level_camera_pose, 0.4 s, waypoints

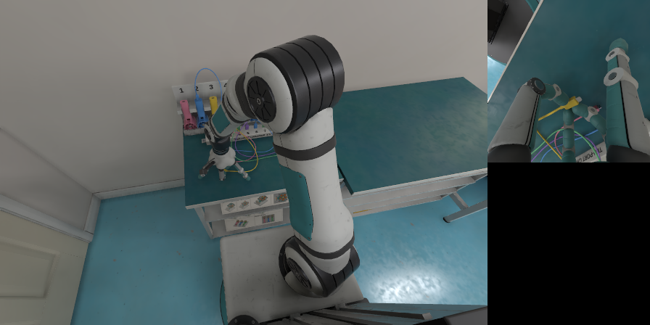R -80 725 449, 0 100 0, 5 0 100, 11, tips 0 -14 131, 96 -31 142, 8 11 132, -8 11 132, -101 -33 140. Base. Head -10 56. Camera 756, 0 83 56, 100 0 0
R480681362500600500505500600011t500500500i500500500m500500500r500500500l500500500 B500500500 E500500

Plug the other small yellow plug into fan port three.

R480680362500600501502499600000t500506497i504499497m498496497r503495497l500500501
